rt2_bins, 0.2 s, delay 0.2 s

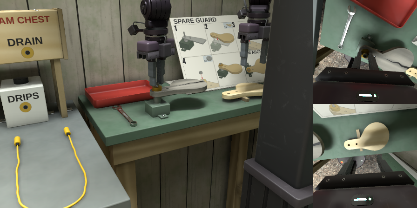R 331 -276 137, 0 0 -100, 1 -100 0, 70. L 361 60 104, 0 0 -100, 39 -92 0, 20. Base. Camera -378 377 330, 86 -37 -35, -40 -92 -2

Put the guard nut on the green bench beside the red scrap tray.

0 128 128 128 128 128 128 93 128 128 128 128 128 128 254 128 128 128
